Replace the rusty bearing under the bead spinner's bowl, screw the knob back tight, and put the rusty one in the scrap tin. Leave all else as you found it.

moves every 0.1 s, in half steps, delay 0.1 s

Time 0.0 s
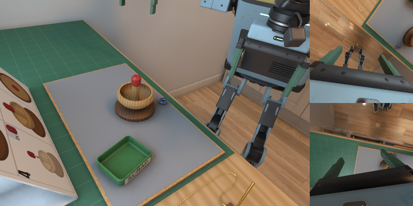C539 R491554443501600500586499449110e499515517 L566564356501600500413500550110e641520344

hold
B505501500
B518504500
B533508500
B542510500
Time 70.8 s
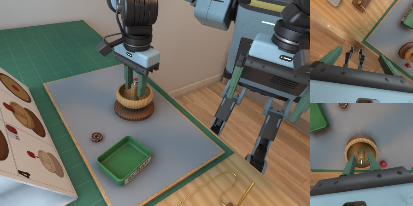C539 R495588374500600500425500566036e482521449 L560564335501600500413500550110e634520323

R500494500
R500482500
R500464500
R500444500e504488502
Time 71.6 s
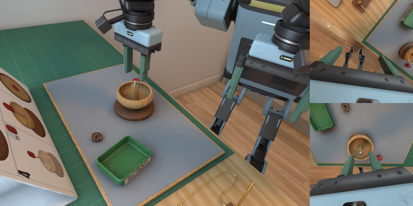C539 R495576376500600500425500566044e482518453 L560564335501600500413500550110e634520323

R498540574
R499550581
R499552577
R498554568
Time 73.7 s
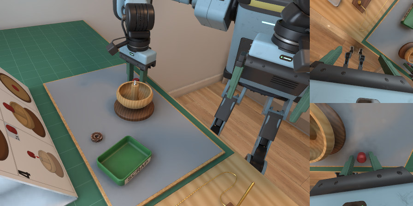C539 R495602403500600500425500566044e481534478 L560564335501600500413500550110e634520323

hold
R500500500500500500460
R502500501500500500460
R500500500500500500460
R500500500
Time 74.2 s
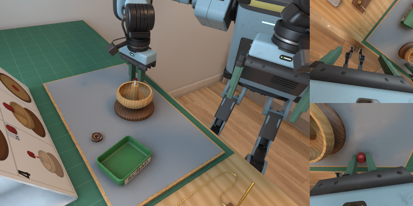C539 R495602403500600500425500566026e481534478 L560564335501600500413500550110e634520323

R500498500
R500486500
R500472500
R502450501500496500500
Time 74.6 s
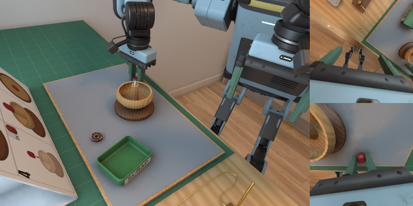C539 R495600403500600500425500566025e481533478 L560564335501600500413500550110e634520323

R500430500502494501500e501492503
R501418498502494501500
R501420494500492500500
R500430471500492500500
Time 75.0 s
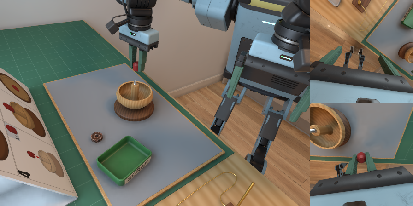C539 R495584403500600500422500563025e481531479 L560564335501600500413500550110e634519323

R500444449500492500500
R501462423500492500500
R503478406500492500500
R503490406500492500500
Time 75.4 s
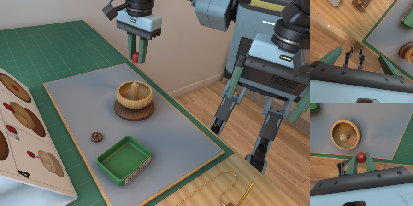C539 R495573390500600500418500558025e481522468 L560564335501600500413500550110e634520323

R501496419498492499500
R500504449
R499508475
R500510491500498500500
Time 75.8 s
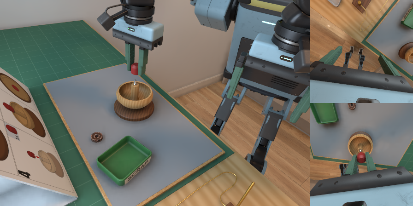C539 R495573375500600500416500554025e483516452 L560564335501600500413500550110e634519323

R500508496
R499508497
R500506500
hold
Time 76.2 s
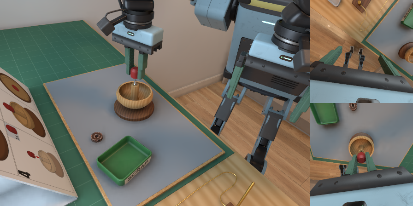C539 R495575374500600500415500553025e483517450 L560564335501600500413500550110e634519323

R499502502
Re497508501
hold
hold
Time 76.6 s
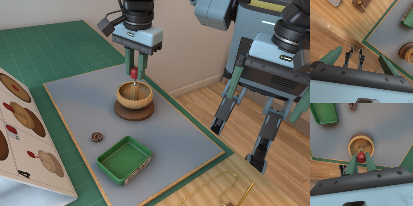C539 R495575375500600500415500553025e483517450 L560564335501600500413500550110e634520323

hold
R501502498
R501506498
R500510500
R500512500
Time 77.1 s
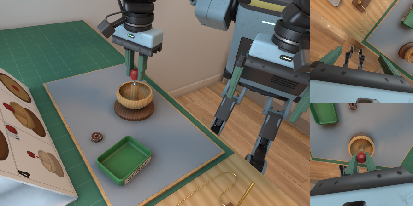C539 R495576374500600500415500553025e482518450 L560564335501600500413500550110e634520323

R500514500
R500514500
R500510500
R500508500
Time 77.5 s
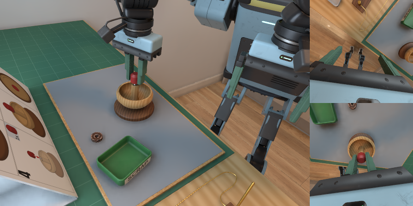C539 R495579374500600500415500553025e482519450 L560564335501600500413500550110e634520323

hold
R500504500500500500500
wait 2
R498504499500544500500
R498504499500588500500
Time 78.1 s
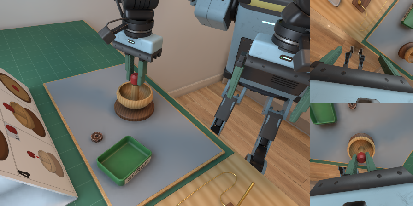C539 R495579374500600500415500553025e482519450 L560564335501600500413500550110e634520323

R498504499498602499500e502496501
R498504499498604499500
R498504499498604499500
R500504500498604499500
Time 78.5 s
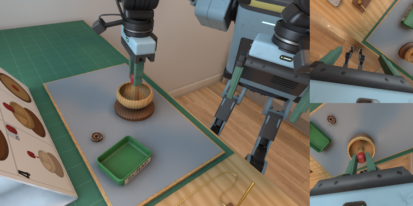C539 R495579374500600500471500596025e483517450 L560564335501600500413500550110e634520323

R500504500498604499500e502494501
R500504500498606499500
R500504500498606499500
R500504500498604499500
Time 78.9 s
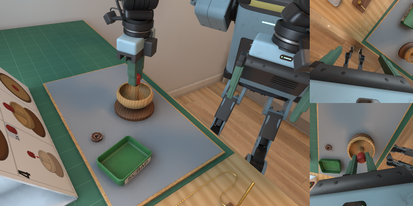C539 R495579375500600501547500588025e484515450 L560564335501600500413500550110e634520323

R500504500497604501500e501496503
R500504500497604501500
R500504500498604499500
R500504500500606500500
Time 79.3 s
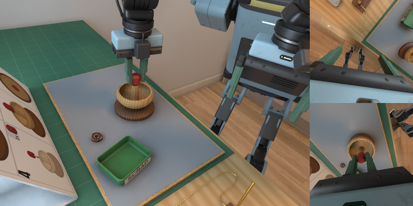C539 R495579375500600500596500529025e484513450 L560564335501600500413500550110e634520323

R500504500500604500500
R500504500500604500500
R500504500500604500500e505488498
R500504500500604500500
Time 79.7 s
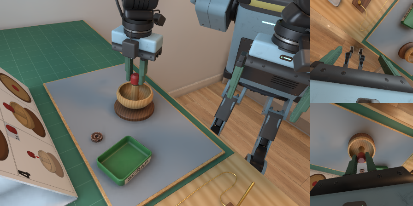C539 R495579375500600500588500452025e486509449 L560564335501600500413500550110e634520323

R501504498500604500500
R501504498500604500500
R501504498497604501500e507486499
R501504498497606501500
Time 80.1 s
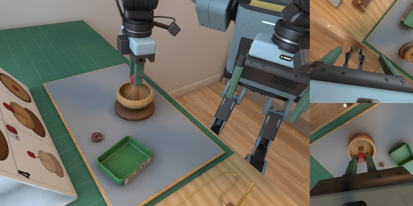C539 R495580375500600500529500404025e488505448 L560564335501600500413500550110e634520323

R501504498498606499500
R501504498498604499500
R501504498498604499500
R501504498498596499500
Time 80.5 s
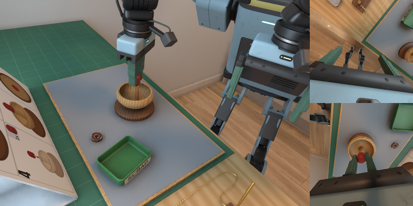C539 R495580375500600500452500412025e490501447 L560564335501600500413500550110e634520323

R501504498500560500500
R501504498500522500500
hold
hold
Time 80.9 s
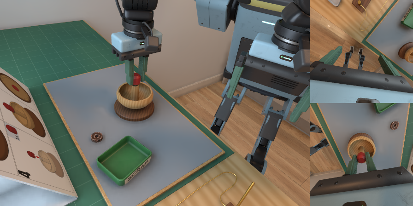C539 R495580375500600501418500443025e492498446 L560564335501600500413500550110e634520323

R501504498499500502511
hold
hold
hold
